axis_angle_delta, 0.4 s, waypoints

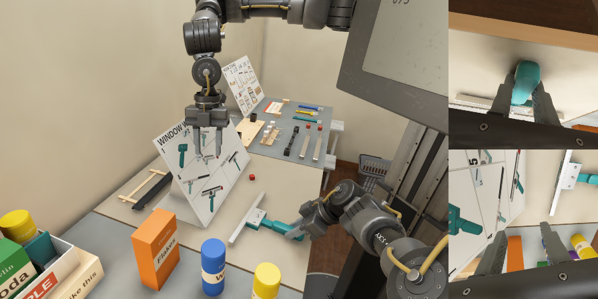R 457 -243 229, 5 18 -98, -86 50 4, 46. L 258 -75 18, 37 -43 -83, 75 66 0, 25. Base. Camera 630 346 594, -30 -81 -51, -94 34 2

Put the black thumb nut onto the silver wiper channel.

right position: 3.9 -13.9 8.1; rotation: 0.47 -0.75 0.47 13.4
left position: 0.0 0.0 0.0; rotation: -0.94 -0.27 0.22 0.1; gripper: 0.1
base: 0.0 0.0 0.0
